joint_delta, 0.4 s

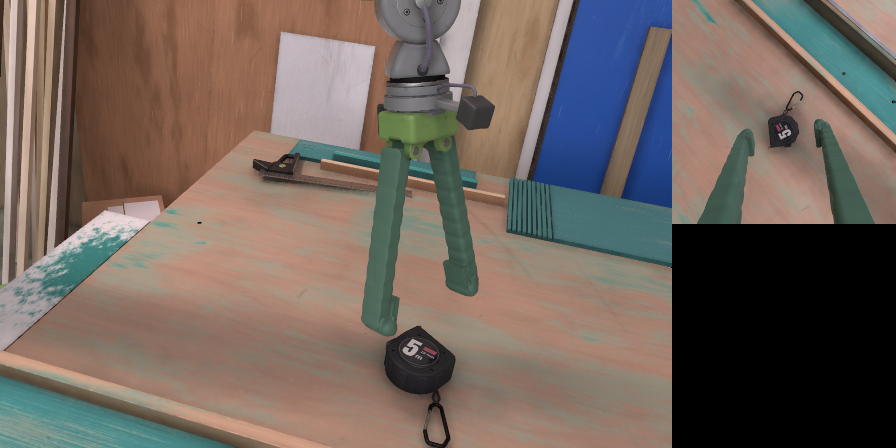R joints 36 73 48 -14 50 54, 696 -530 112, 3 -26 -97, -99 -15 0, 112. Torso joints 107. Camera 320 -922 518, 46 73 -51, 87 -49 9

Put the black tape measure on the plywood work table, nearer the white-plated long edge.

R499540458489499522500
